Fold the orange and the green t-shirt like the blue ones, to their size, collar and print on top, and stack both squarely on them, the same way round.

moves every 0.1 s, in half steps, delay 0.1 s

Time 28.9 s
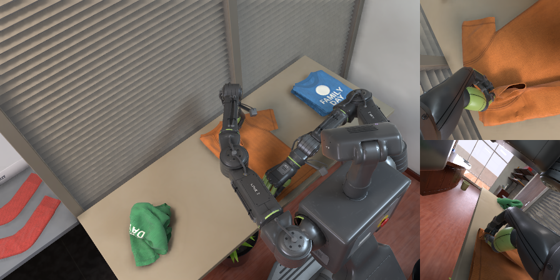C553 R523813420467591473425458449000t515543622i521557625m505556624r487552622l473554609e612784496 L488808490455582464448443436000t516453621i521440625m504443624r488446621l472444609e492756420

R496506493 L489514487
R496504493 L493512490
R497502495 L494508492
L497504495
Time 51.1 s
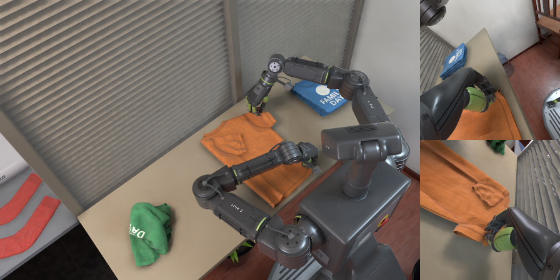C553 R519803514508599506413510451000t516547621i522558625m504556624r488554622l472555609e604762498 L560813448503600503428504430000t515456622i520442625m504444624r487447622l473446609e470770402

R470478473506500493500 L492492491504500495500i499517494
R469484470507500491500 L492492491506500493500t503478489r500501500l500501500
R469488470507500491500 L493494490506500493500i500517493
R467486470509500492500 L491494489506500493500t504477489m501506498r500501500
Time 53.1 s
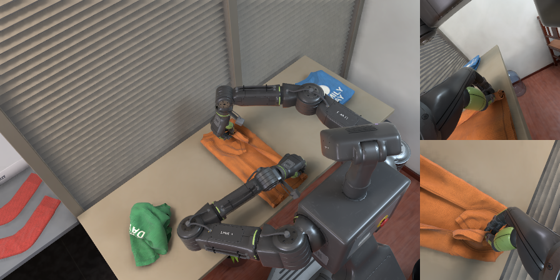C553 R488805489541585533425552460000t516547621i522558625m504556624r488554622l472555609e560752477 L551814441530593523434538435000t514456623i517442626m504445625r487450622l473449609e457784374

R487520486505500495500 L497508495503500497500
R491518489 L497508495503500497500
R496516493503500497500 L499506496
R499510496
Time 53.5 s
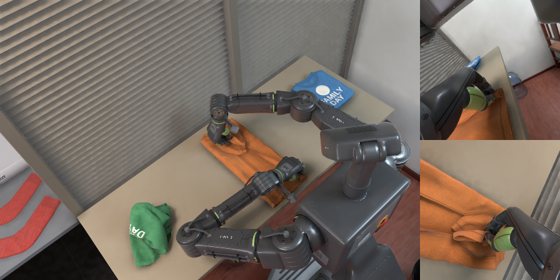C553 R485810487544582536426556462000t516547621i522558625m504556624r488554622l472555609e555755472 L550816440532591526435541436000t514456623i517442626m504445625r487450622l473449609e456786370

R501504496 L502502501501500498500
hold
R502498499 L502500499500500500500
hold
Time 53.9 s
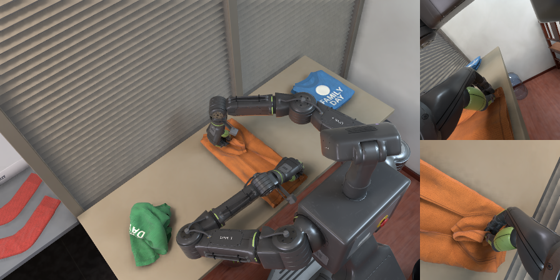C553 R485811486545582536427557462000t516547621i522558625m504556624r488554622l472555609e553756471 L550816440533591526435542436000t514456623i517442626m504445625r487450622l473449609e456787369

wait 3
R506498502 L504500501
L505500504
R506498502
hold
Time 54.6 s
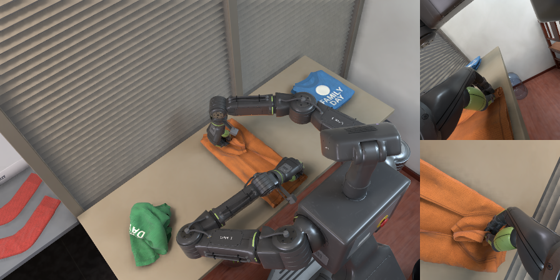C553 R485811487545582536427557462000t516547621i522558625m504556624r488554622l472555609e554756471 L550817440533591526435542436000t514456623i517442626m504445625r487450622l473449609e456787369

hold
hold
R501498498 L501498498
R499498496 L499498496
R496498493 L496498493
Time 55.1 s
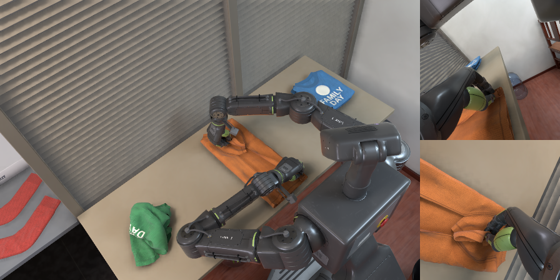C553 R485811487545582536427557462000t516547621i522558625m504556624r488554622l472555609e554756471 L550817440533591526435542436000t514456623i517442626m504445625r487450622l473449609e456787369

R494496492 L494498492
R493496490 L492496491
R493498490 L492496491
R496498493 L496498493
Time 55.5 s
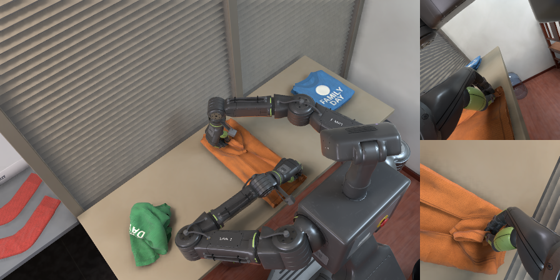C553 R483811485545582536427557462000t516547621i522558625m504556624r488554622l472555609e552756469 L548816439533591526435542436000t514456623i517442626m504445625r487450622l473449609e455786367

R497498495 L500498494
hold
hold
L502498501
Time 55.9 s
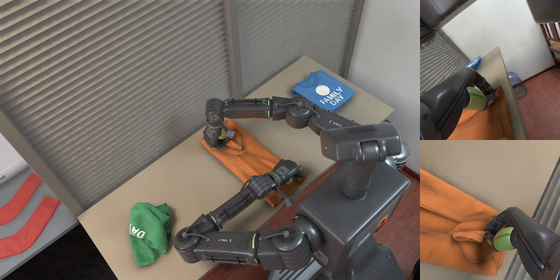C553 R482811484545582536427557462000t516547621i522558625m504556624r488554622l472555609e550756467 L547816438533591526435542436000t514456623i517442626m504445625r487450622l473449609e455785365

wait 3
Rt502513494i499488495m500497499 Lt504480490i502517493m501506497r500499500l500499500
R504496499t501510495i499489496m500498499 Lt503493497i502510497m501502499r500496500l500495500
R502494499t501507497i499491497m500498500l500501500 L502496499t501506501i502501499m500498500r500493500l500491500
Rt500498501i499496499m500501501r500504500l500504500 Lt500508502i502501499r500494500l500495500
R501494496t499488503i499502500m500505501r500508500l500506500 L501494498t500513502i502495499m500493500r500492500l500492500
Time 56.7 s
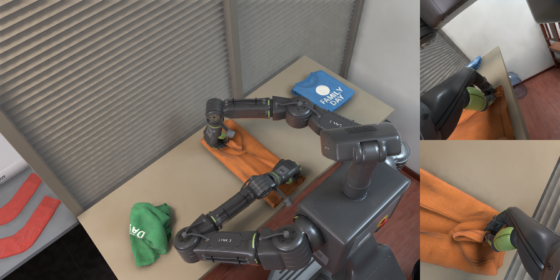C553 R482810484545582536427557462000t516547621i522558625m504556624r488554622l472556609e550756467 L547816438533591526435542436000t515458623i520443626m504444625r487446622l473444609e454785365

R501494496t499487503m500504501r500506500l500506500 L499494498t500507501i501497500m500497500r500497500l500497500
R501494498t500484503i500507501m500507501r500508500l500507500 Lt500507500i500493500m500494500r500493500l500493500
R501494498t500493501i500503500m500503500r500503500l500504500 L501496496t500501499i500498500m500498500r500497500l500497500
R499494496t500493500i500506500m500506500r500506500l500507500 L501494496t500505500i500494500m500494500r500493500l500493500
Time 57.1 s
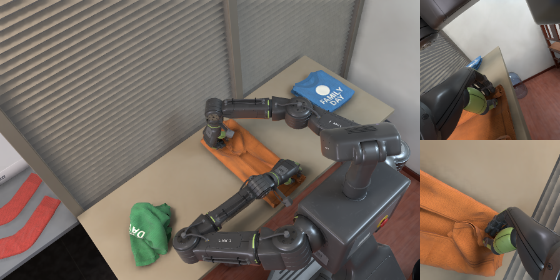C553 R481810484545582536427557462013t515533624i521561625m504561625r487561621l472563609e550756466 L546815437533591526435542436015t515468625i521439625m504439625r487439622l473437609e454784364

R499494496t500499500i500501500m500502500r500501500l500502500 L499494496t500502500i500498500m500498500r500497500l500497500
R501494496t500494500i500506500m500506500r500506500l500506500 L497494495t500507500i500494500m500494500r500494500l500494500
R501492496t500498500i500502500m500502500r500502500l500502500 L497494495t500502500i500498500m500498500r500498500l500498500
R499490496499500502500t500495500i500505500m500505500r500505500l500505500 L497492495499500504500t500505500i500495500m500495500r500495500l500495500
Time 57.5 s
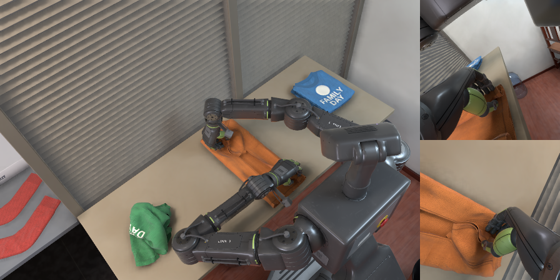C553 R481809483545582536427557462023t515527624i521566625m504566625r487566621l472569609e549756465 L545814436533591526435542436024t515473624i521434625m504434625r487433622l472431609e454783363

R499488496496500507500t500498500i500502500m500502500r500502500l500502500 L496488493496500505500t500502500i500497500m500498500r500498500l500498500
R499480496490500512500t500497500i500504500m500503500r500504500l500503500 L496482493493500509500t500503500i500497500m500497500r500497500l500497500
R501474498488500513500t500498500i500502500m500502500r500502500 L495476495491500510500t500503500i500498500m500498500l500498500
R501468498488500513500t500498500i500502500m500502500r500502500l500502500 L494468492490500512500
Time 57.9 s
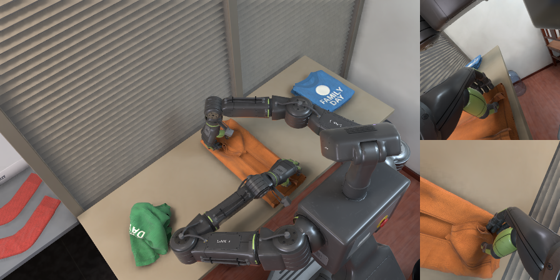C553 R479807482541585534424552460032t515523624i521570625m504570625r487571622l472573609e550755467 L543812435529593524434538435032t515477624i521429625m504429625r487429622l472427609e453779363

R501464496487500515500 L491464489490500512500m500499500r500499500
R501466496488500513500 L493466490491500510500
R501472496491500510500 L496472493494500507500e496460505
R501482498 L499482496497500503500e498476501
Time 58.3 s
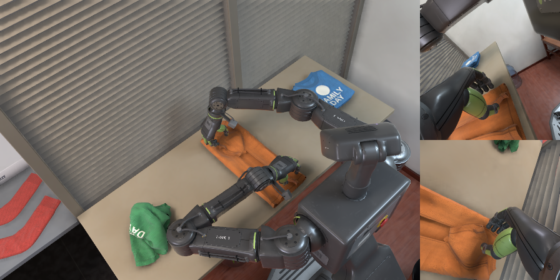C553 R478800481532591526420540456035t515522624i521572625m504572625r487573622l472575609e555753472 L541805433521596517431527433036t514479624i521428625m504428625r487427622l472425609e452770366

hold
hold
R504498499
hold
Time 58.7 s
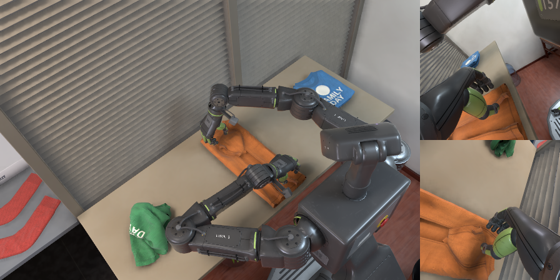C553 R478798481530592524419538455035t515522624i521572625m504572625r487573622l472575609e555752472 L540803432520597516431525432036t514479624i521428625m504428625r487427622l472425609e451767366

hold
B494500500
L502498499 B480500500
B465500500
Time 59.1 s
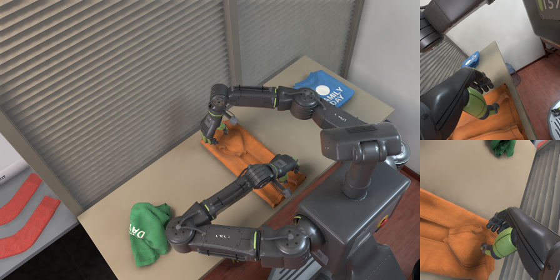C553 R478798481530592524419538455035t515522624i521572625m504572625r487573622l472575609e556752472 L540804432520597516431525432036t514479624i521428625m504428625r487427622l472425609e452767365

L512494489501500502500 B456500500
B458500500
B469500500
B487500500
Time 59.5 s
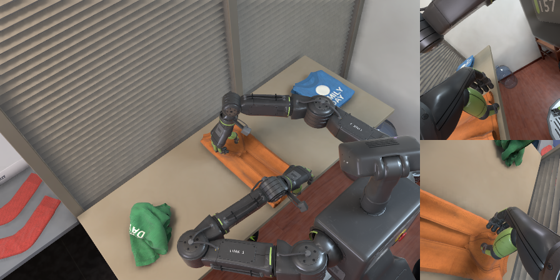C553 R490797466529592525419538456035t515522624i521572625m504572625r487573622l472575609e567751460 L552803417519597516431525433036t514479624i521428625m504428625r487427622l472425609e462767352

R490510514498502499500
L489504516
R498502506
hold
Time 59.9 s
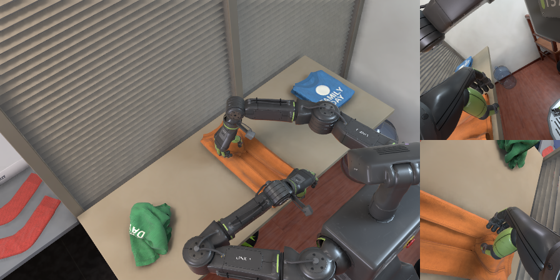C553 R491799466530592524419538456035t515522624i521572625m504572625r487573622l472575609e568752456 L552804417520597516431525432036t514479624i521428625m504428625r487427622l472425609e464767350

hold
hold
hold
hold
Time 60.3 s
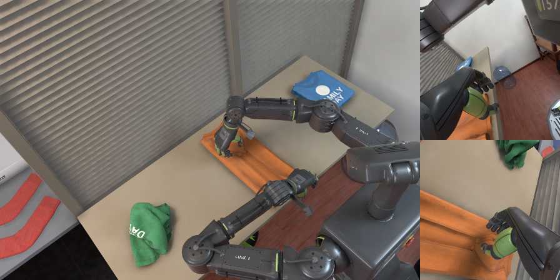C553 R491798465529592524418538456035t515522624i521572625m504572625r487573622l472575609e569752457 L554803416520597516431525432036t514479624i521428625m504428625r487427622l472425609e464767350

hold
R506496500 L502498499500498500500
R512494501499502502500 L501496498500496500500
R520494504496506505500 L494494498498494501500
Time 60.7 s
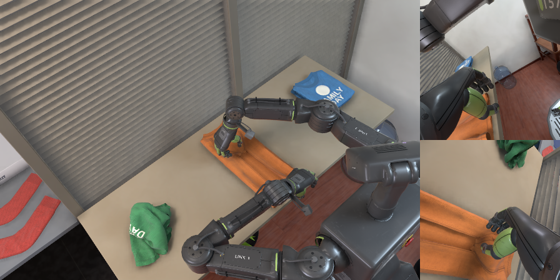C553 R491798465530592524418538456035t515522624i521572625m504572625r487573622l472575609e569752457 L553803417520597516431525432036t514479624i521428625m504428625r487427622l472425609e464767350

R525494507496508507500t500499500i500501500m500501500r500501500l500501500 L489492501496490501500i500499500m500499500r500499500l500499500
R533494509494512507500 L485490502496486501500
R541494510493514509500t500499500 L482490499496482501500t501501500
R547494509493516510500 L478490498493478502500
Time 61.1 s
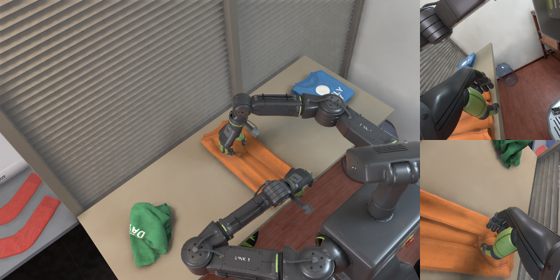C553 R496797466527594520414533460037t515521624i521573625m504573625r487574622l472575609e576752464 L550802417518597515436523427037t514479624i521427625m504427625r487426622l472425609e464766348

R555492512490520512500t500499500i500501500m500501500r500501500l500501500 L473490501491476502500t500501500i500499500m500499500l500499500
R560492509488522513500 L470490502491474502500
R564494508487524515500t500499500e587506544 L468492501489470501500t500501500r500499500
R563496504487524515500 L468494501489468501500
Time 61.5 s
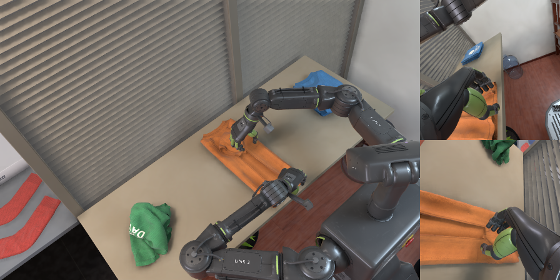C553 R506796468520597510407523471038t515520624i521574625m504574625r487574622l472576609e592754475 L544800417515598512450518415039t515480624i521426625m504426625r487426622l472424609e463764345

R561494499487524515500t500499500i500501500m500501500r500501500l500501500 L470494502491468502500t500501500i500499500m500499500l500499500
R556496493487524515500 L472494502491470502500
R551496488487524515500t501499500l500501500 L474496503489470501500t500501500r500499500l500499500
R547498482488524513500 L477498506489470501500
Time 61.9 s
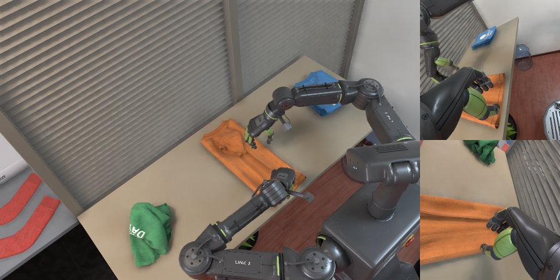C553 R519796468509600499401509488040t514520624i521575625m504575625r487575622l472577609e612756481 L537800417512599508472511405040t515481624i521425625m504425625r487425622l472423609e463761344

R544498477490524512500t500499500i500501500m500501500r500501500l500501500 L479498507491470502500t500501500i500499500m500499500l500499500
R543502466494524507500t500499500 L480502505494474500500e502490509
R545506459497522503500t500499500 L478506504496480501500t500501500r500499500l500499500e500490500
R547512451498522499500t500499500 L477508506498482499500
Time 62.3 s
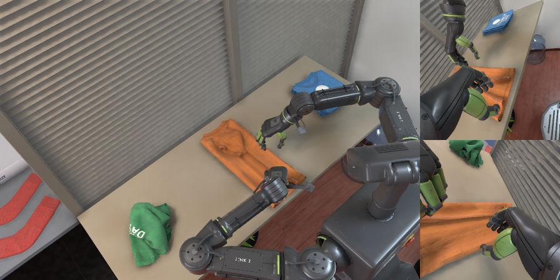C553 R528796462499600492400500505042t515519624i521575625m504576625r487576622l472578609e626758483 L532800419510599504493505400042t515481624i521425625m504424625r487425622l472422609e463759346

R550516448498522499500t500499500i500501500m500501500r500501500l501501500e530492498 L479512507498482499500t500501500i500499500m500499500l500499500
R551520446498522499500t500499500e527498499 L481518507498482499500
R548522447498524499500t500499500l500501500e515502498 L483520508498482499500t500501500r500499500
R545528451498524499500e508512500 L486522506498482499500
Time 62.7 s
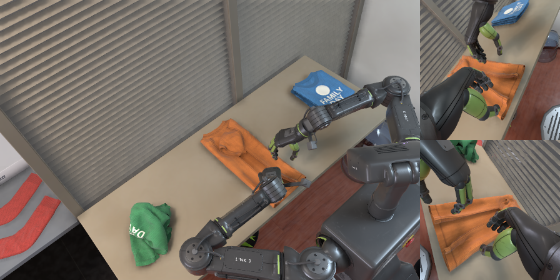C553 R538800452497600491402499522043t515518624i521576625m504576625r487577622l473579609e633757483 L527803420510599503507503400044t515482624i521424625m504423625r487424622l472421609e463760346

R539528459498522499500t500499500i500501500m500501500r500501500l500501500e502516501 L489522503498484499500t500501500i500499500l500499500
R525524470498522499500e493512502 L491520504498484499500
R517530478499520498500 L496524501496484499500
R510526488501512498500 L498520499498490499500
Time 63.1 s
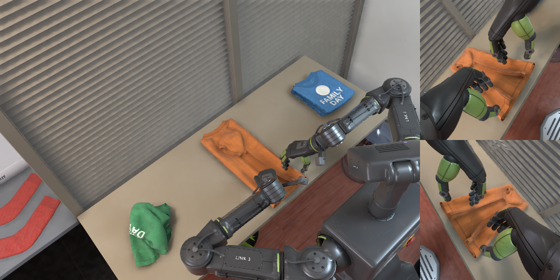C553 R546806443495599490408499539045t515517624i521577625m504577625r487578622l473579609e634760483 L524808422510599503520501402045t515483624i521423625m504423625r487423622l472421609e464762347

R504522495500504500500 L501518498
R502520499 L501518498
R502518499 L502516499
R501514498 L501512498
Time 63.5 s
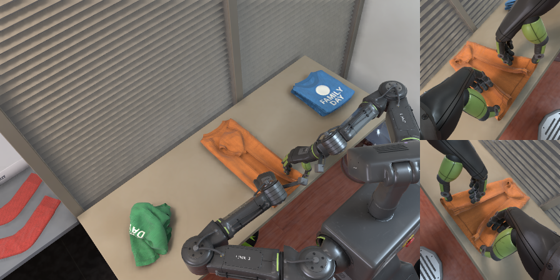C553 R547811442495599490410500544045t515517624i521577625m504578625r487578622l473580609e632763483 L524812422511599502524500403045t515483624i521423625m504423625r487423622l472420609e464765348

R501510498 L501510498
R501506498 L501506498
R501504498
L502500499
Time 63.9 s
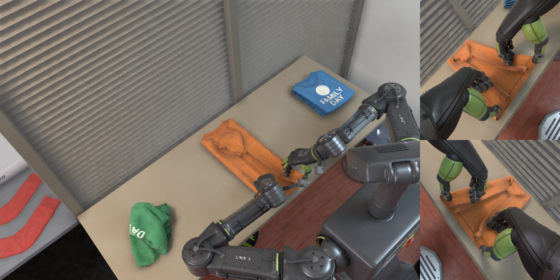C553 R547815442495599490410500544045t515517624i521577625m504578625r487578622l473580609e632765483 L524815422510599502524500403045t515483624i521423625m504423625r487423622l472420609e464767348

hold
hold
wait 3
R499498498 L499496498
hold
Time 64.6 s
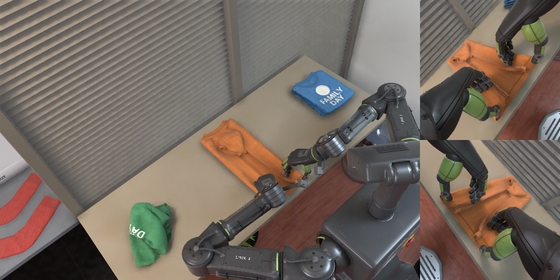C553 R547815442495599491410500544045t515517624i521577625m504578625r487578622l473580609e632765483 L524815422510599502524500403045t515483624i521423625m504423625r487423622l472420609e464767348

Rr501500500
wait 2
R502500499 L501500498
R501502498r499500500 L501502498
R501504498 L502504499
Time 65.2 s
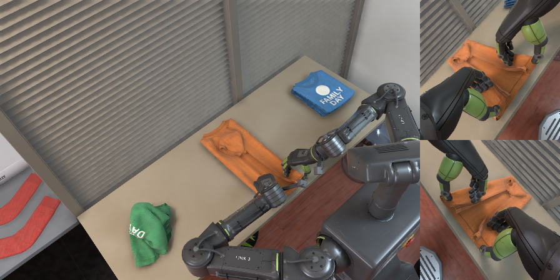C553 R547815442495599491410500544045t515517624i521577625m504578625r488578622l473580609e632765483 L523815422510599502524500403045t515483624i521423625m504423625r487423622l472420609e464767348

R501506496 L502506499
R501506496 L502506499
L501506498
R502504499 L501506498
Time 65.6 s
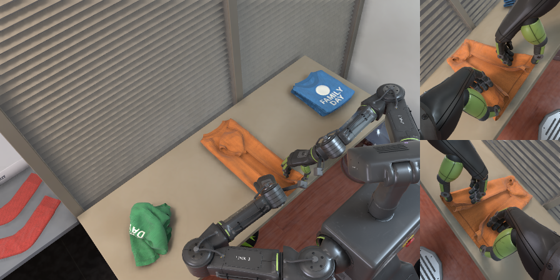C553 R546816441495599491410499544045t515517624i521577625m504577625r487578622l473580609e632766483 L524816422510599503524500403045t515483624i521423625m504423625r487423622l472420609e464768348

L501506498
L502506499m500499500
R501504496 Lr500499500
R501506498t500503500i500498500r500494500l500495500 Lt500497500i500501500m500500501r500505500l500506500
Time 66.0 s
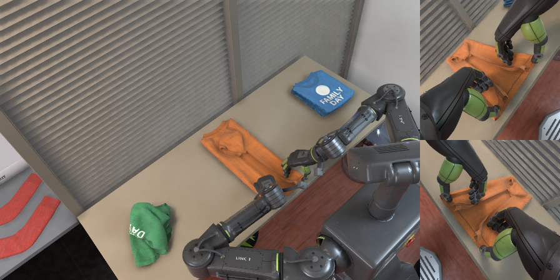C553 R546816441495599491410499544045t515517624i521577625m504577625r487578621l473580609e632766483 L524817422510599503524500403046t515483624i521423625m504423625r487423622l472420609e464769348

Rt501509499i500496499m500498500 Lt501491499i500504500m500502500
Rt501514498i499493499m500497500l500495500 Lt501486498i499507499m500503500
R503504497t501513498i499493499m500496500r500497500 Lt501486497i499507499m500504499r500503500
Rt501512497i500493499m500495499r500496500l500497500 Lt501486497i500508499m500506499r500503500l500502500
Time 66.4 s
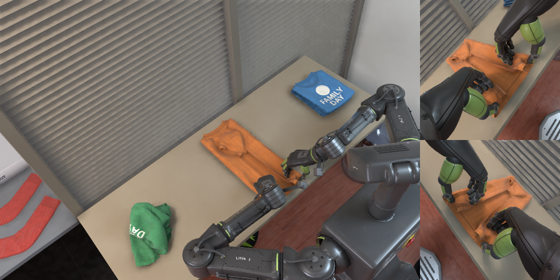C553 R546816442494599491410499544032t516527623i521572625m504576624r487573622l473574609e632767483 L524817422510599503524500403033t515474623i521427625m504425625r487427622l472426609e464769348

Rt500507499m500495500r500495500l500496500 Lt500492499r500504500l500503500
Rt500505499i500495500m500495500r500495500l500496500 Lt500493499i500506499m500506500r500504500l500504500
R504504495t500501500i500497500m500496500l500497500 Lr500504500l501504500
R503506497t500499501r500496500l500497500 L503504497t500500501i500502500r500504500l501504500
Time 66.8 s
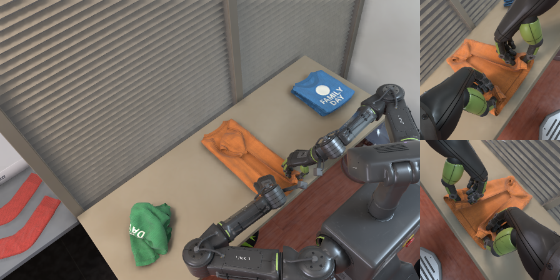C553 R546816442495599491410499544017t516536621i521566624m504571624r487568622l472570609e632767483 L524818422510599503524501403016t516463621i521435624m504430624r487431622l472430609e464769348

Rt499496502i500500501m500498501l500497500 Lt500504502i500499501r500504500l500504500
Rt499495502i500501501r500497500 Lt500506502m500502501r500504500
Rm500498501r500497500l500498500 L502506494m500502501l500502500
Rt500497501 Lt499504501
Rt500496501i500502501r500501500l500501500 L504506495498498499500t499505501i500498500m500501500r500499499l500498500
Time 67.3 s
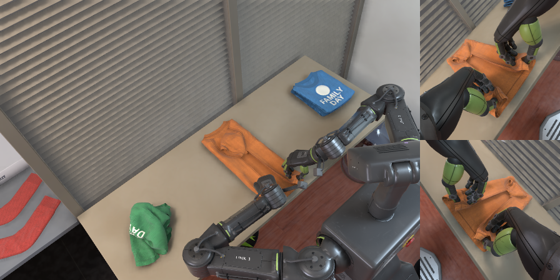C553 R546816442494599491410499543020t515532623i521565625m504569624r487565622l472566609e631767483 L524817422510599503524501403018t516467623i521435624m504432625r487435622l472434610e464769348

Rt500499500i500501500m500501500r500499500l500499500 Lt499503501i500498501m500500501r500501499l500500499
Rt500504499i500498499m500499500 Lt500498500i500501500m500501500
R505504495t500507498i500496499 L502504494t500493499i500503500m500502500l500501500
Rt500508498i500496499m500498500 Lt500493498i500504499
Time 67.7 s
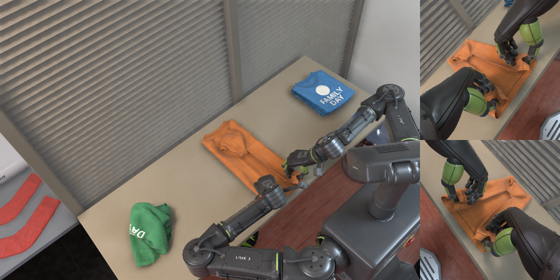C553 R546816442494599491410499543021t516531623i521565625m504569624r487564622l472565609e631767483 L524817422510599504525501403020t516468623i521434625m504432625r487436621l472435609e464769348

R503506497t501511497i500494499m500496500 Lt501488496i500506498m500505499r500501500l500501500
Rt502514495i500492498m500495499 L503506497t501490497i500506499m500505499r500502500
Rt502517493i500490497m500494499r500498500 Lt502486494i500508497m500507498l500501500
Rt501514494i499491497m500494499r500498500l500498500 Lt501487495i500508498m500507499l500501500
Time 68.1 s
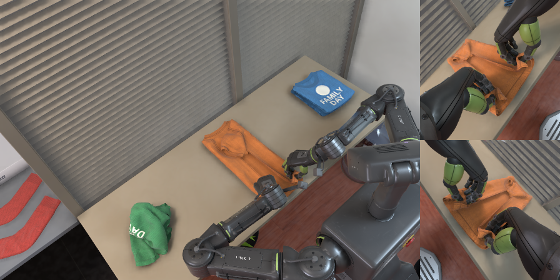C553 R546816442494599491410499544005t516543620i521559624m504567624r487563622l472565609e631767483 L524818422510599504525501403005t516457620i521440623m504434624r487437621l472435609e464769348

Rt501513494i499490497m500494499r500498500 Lt501487494i500509497m500507499r500502500l500502500
Rt502514494i499489496r500497500l500498500
Ri500487496m501496499r500497500l500498500 Lt502487494i499511497m501505499r500503500l500503500
Rt502515493m501496499r500497500l500498500 L501506496
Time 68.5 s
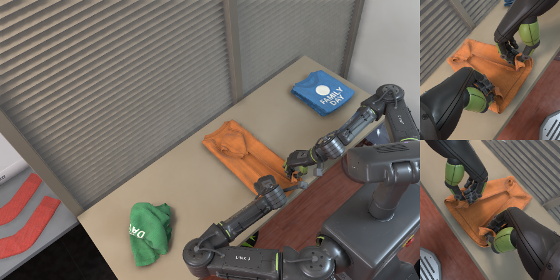C553 R546817442494599491410499544000t516546620i521560624m504562623r487562622l472563609e631767483 L524818422510599503525501403000t516453619i521440624m504440623r487439621l472437609e464769348

R505506497m500496499r500497500 Lt502486493i499512496m500503499r500503500l500502500
Ri499486495m500495499r500497500l500498500 Lt502485493i499513496m500503499l500502500
Rt502516493 L503504497498500499500
Lm500503500r500503500
Rt502516492i499485495m500495499r500497500 L501506496t502484492i500514495m500504499l500501500
Rt502516492l501499500
